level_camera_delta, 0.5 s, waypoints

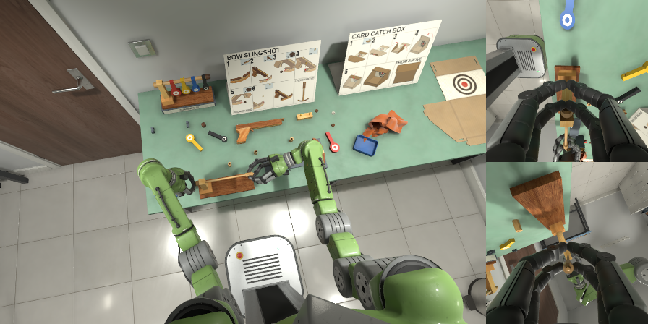R 43 1070 257, -88 38 -30, 17 -34 -92, 0, tips 18 -6 146, 18 7 146, -18 16 146, -18 -13 146. L -214 1051 213, 27 96 5, -18 0 98, 0, tips 19 6 146, 18 -7 146, -18 -8 146, -18 4 146. Base. Camera 2052, 0 96 28, 100 0 0

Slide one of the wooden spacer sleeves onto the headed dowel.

R461498493500500500501t500502499i500496498m500495498r500505498 L500500500500500500500t500498499i500503498m500503499r500496499 B500500500
